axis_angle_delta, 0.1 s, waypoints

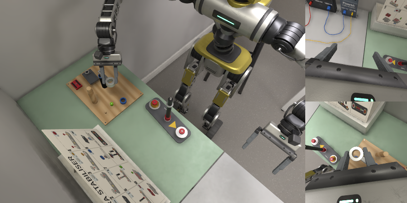R 525 -259 219, 42 37 -83, 67 -75 0, 41. L 428 383 245, 69 -6 -72, -10 -99 -1, 110. Base. Camera 824 224 1004, -38 -31 -87, -64 77 1

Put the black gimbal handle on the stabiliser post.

right position: -4.6 7.7 1.8; rotation: 0.16 0.05 0.99 1.7; gripper: 3.0
left position: 0.0 -0.1 0.0; rotation: -0.55 -0.14 -0.82 0.4
base: 0.0 0.0 0.0
